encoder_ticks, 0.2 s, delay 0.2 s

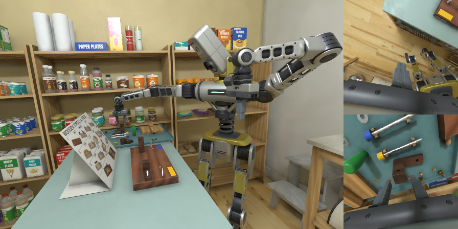R joints 93 96 -104 50 -98 82 -87, 180 -777 102, -19 -18 -97, 68 -73 0, 47. L joints 142 45 -125 112 -56 84 25, 380 200 288, 0 0 -100, -48 -88 0, 0. Torso joints 457. Base. Camera 1051 383 439, -78 -59 -20, -59 80 -4
3107,3142,861,2619,931,2976,1055,47,3659,2562,628,3321,1405,3000,2337,0,457,0,0,2048

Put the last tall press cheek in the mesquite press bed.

3063,3121,793,2599,1011,2897,1060,47,3659,2562,628,3322,1405,3000,2337,0,458,0,0,2048
